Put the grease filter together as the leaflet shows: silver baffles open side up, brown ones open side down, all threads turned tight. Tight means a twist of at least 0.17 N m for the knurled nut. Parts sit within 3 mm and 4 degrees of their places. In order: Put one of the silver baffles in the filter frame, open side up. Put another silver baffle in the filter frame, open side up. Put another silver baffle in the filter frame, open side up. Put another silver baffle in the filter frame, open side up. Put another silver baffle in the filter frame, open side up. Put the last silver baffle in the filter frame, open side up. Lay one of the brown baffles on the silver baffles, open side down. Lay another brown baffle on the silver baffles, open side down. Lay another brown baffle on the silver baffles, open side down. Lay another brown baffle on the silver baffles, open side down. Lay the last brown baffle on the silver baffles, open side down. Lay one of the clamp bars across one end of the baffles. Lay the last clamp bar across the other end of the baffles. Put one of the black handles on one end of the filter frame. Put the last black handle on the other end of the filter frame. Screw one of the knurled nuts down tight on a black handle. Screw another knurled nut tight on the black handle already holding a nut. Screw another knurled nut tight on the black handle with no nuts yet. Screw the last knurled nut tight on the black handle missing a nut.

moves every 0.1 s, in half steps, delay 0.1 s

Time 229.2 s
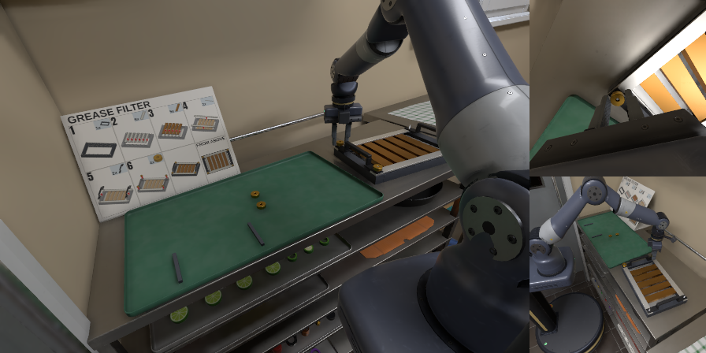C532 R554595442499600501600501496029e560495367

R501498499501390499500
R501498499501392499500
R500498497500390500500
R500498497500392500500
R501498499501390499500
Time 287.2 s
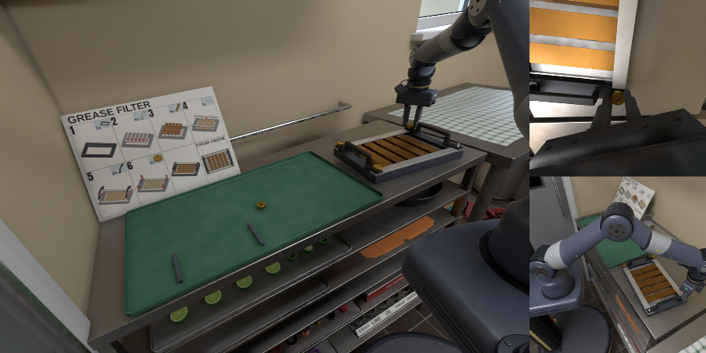C532 R624595464500600500443500582024e612502387

R500500500500610500500
R500500500500608500500
R500500500501610499500
R500500500501610499500
R500500500500610500500
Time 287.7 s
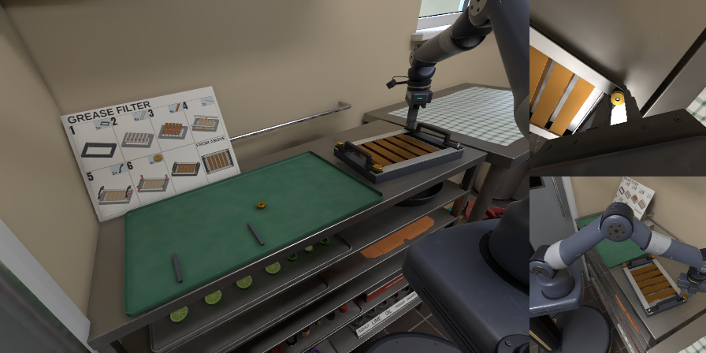C532 R624595464500600500542500591024e612502387

R500500500500612500500
R500500500501610499500
R500500500501608499500
R500500500501610499500
R500500500501610499500
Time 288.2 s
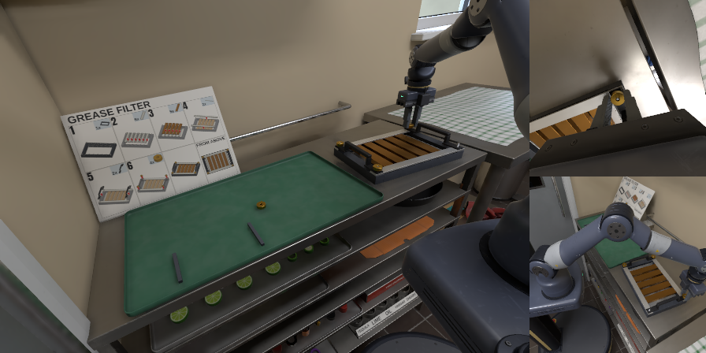C532 R624595464500600500600500498024e612502387

R500500500501610499500
R500498500501610499500
R500498500501612499500
R500498500501610499500
R501498499500610500500
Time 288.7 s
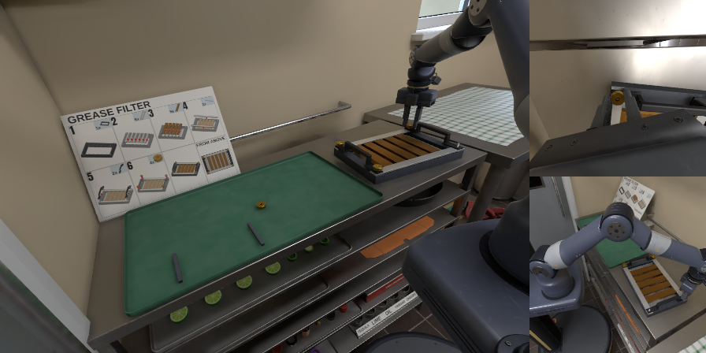C532 R623595464500600500557500418024e612502387

R501500499500608500500
R501498499500608497500
R501498499500610497500
R501498499500610500500
R501498499500602500510
